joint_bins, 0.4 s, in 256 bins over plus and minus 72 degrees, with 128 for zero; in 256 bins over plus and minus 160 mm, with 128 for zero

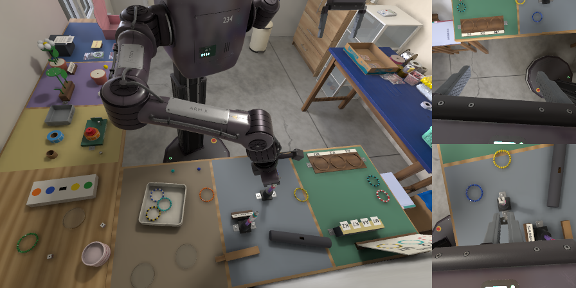R joints 90 26 -95 84 -61 4 -96, 568 -3 189, 16 38 -91, 91 -42 -1, 11. L joints 62 137 -27 129 -77 48 -100, 285 422 456, 41 -14 -90, -48 -88 -8, 110. Torso joints 779. Base. Camera 705 -348 794, -46 33 -82, 48 87 8

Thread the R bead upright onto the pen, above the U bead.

130 125 129 124 128 133 121 1 128 128 128 128 128 128 128 255 128 128 128 128
